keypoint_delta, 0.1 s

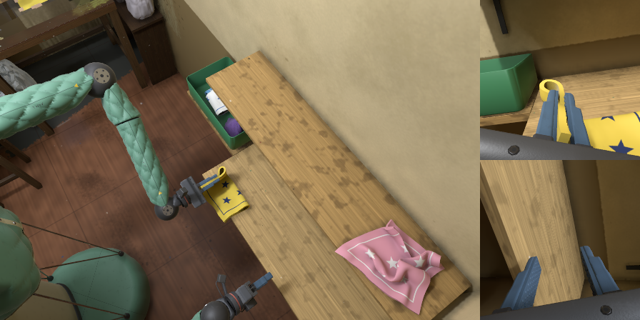R 65 1215 142, 77 31 55, 26 -95 18, 50. L -114 1205 503, 83 0 55, 51 37 -78, 7. Base. Camera 2079, -2 90 43, 100 2 0

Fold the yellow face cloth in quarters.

R500500500 L504504491497500504503498495 B500500500
